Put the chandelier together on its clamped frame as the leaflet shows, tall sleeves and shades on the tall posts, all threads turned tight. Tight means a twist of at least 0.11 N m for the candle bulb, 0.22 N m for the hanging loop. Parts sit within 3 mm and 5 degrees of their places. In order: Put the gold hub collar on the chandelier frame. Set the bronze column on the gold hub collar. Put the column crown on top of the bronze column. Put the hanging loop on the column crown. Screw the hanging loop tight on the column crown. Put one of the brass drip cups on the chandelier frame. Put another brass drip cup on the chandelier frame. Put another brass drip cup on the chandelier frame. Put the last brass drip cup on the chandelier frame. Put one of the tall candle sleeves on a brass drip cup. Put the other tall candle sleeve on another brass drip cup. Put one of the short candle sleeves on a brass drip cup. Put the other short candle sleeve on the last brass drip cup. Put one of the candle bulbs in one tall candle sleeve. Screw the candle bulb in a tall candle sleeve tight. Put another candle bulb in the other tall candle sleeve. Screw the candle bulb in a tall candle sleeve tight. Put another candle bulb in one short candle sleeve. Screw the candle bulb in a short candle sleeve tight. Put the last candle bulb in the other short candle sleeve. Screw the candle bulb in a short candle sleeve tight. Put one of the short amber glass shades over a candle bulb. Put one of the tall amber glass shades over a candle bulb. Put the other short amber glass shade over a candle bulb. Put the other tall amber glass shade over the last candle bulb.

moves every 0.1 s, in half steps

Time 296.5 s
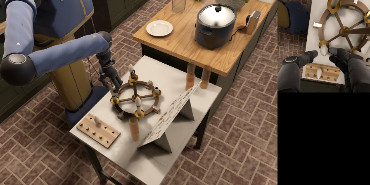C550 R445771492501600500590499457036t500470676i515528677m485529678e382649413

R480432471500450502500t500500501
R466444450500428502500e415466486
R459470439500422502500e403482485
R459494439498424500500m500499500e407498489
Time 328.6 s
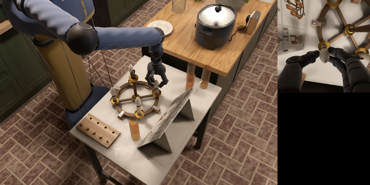C550 R512782503500600500417500556021t500477677i515522678m485520678e438644442

R496498500500602500500i500491497
R496498500500596500500
R496498500500590500500e491524493
R496498502500590500500e498510496
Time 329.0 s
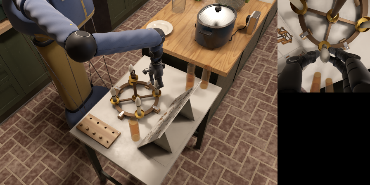C550 R512782502500600500465500594021t500478677i515522678m485520678e436650440

R496498502500596500500
R496498502500598500500e494526494
R494498502500598500500
R496498502500600498500
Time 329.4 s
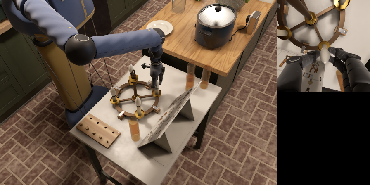C550 R512782502500600500542500591021t500478677i515522678m485520678e435654439

R496498504500600500500e492532495
R496498504500600500500
R496498504500598500500
R496498504500600498500e490530495
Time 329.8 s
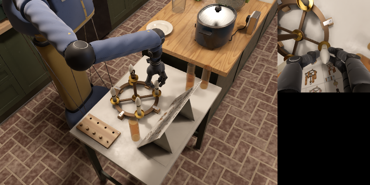C550 R511783502500600500588500548021t500478677i515522678m485521678e433660438

R498498502500600500500t500511496i500493498m500488496
R498498502500600500500e492524497
R498498500500592500500
R498498496500558500500t500510496i500497499m500485495
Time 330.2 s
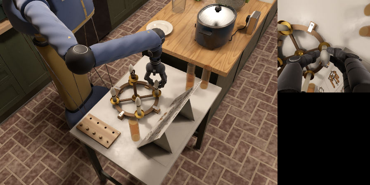C550 R511783504500600500596500473019t500479676i515516677m485525679e432665438

Ri500500499m500483494
hold
R495498492498502500500t500510496i500499499m500487496
hold
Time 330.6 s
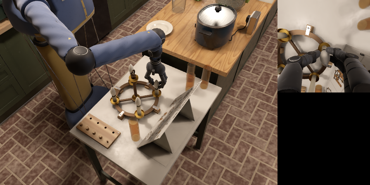C550 R511783504500600500593500464018t500479676i515515676m485525679e432666438

hold
R495496490t500507497m500490497e500486498
R495494490t500502500i500499500m500497500e504476500
R495492490t500499500i500501500m500501500e504472500
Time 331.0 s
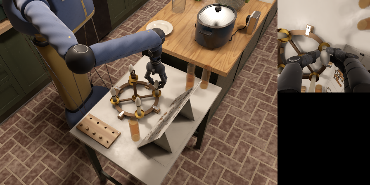C550 R511783504500600500593500464019t500479676i515515677m485526679e432664438

R495486490t500498500i500503500m500502500e500476498
R495470490t500497500i500504500m500503500e498470496
R497450492t500495499i500505499m500503499e504446500
R504426502500502500500t500486500i500513499m500511499
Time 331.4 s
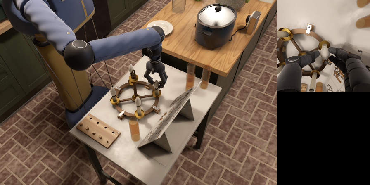C550 R511778502500600500593500463029t500475676i515524678m485529679e432656437

R515404509500502500500t500485500i500518499
R539406515500504500500i500514501m500507500e528400526
R572412519500506500500i500506501m500502500e552394550
R598434525498506502500e570412571
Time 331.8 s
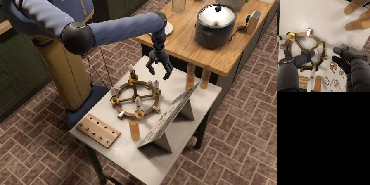C550 R519759504501600500592499460055t500461676i515539678m485538678e438638442

R608460528500506502500i500499500e576446581
R616482527500506500500e578478582
R614500524500506498500e574512579
R610516526498506498500e574532583
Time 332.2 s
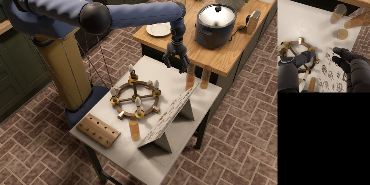C550 R543755510499600500590501456055t500460676i515538678m485538678e454631460

R606528526e571540585
R590538523498504496500e562542580
R572544519500504496500
R545544511
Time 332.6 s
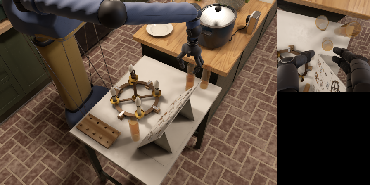C550 R563763514499600500588501453055t500460676i515538678m485538678e467639476

R521542506
R504530502498500498500
R496518502
R498506502
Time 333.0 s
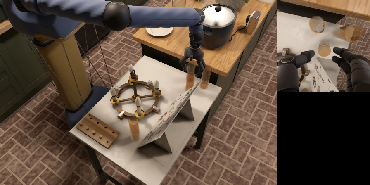C550 R565769514499600500588501453055t500460676i515538678m485538678e469644479

hold
hold
R498498504
hold
hold
